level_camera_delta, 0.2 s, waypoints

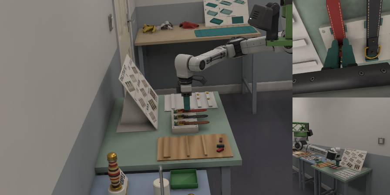R 133 756 1789, 0 100 0, -5 0 -100, 11. Base. Camera 805, -3 36 93, 100 9 0

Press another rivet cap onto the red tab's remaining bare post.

R500507500500500500489 B500500500
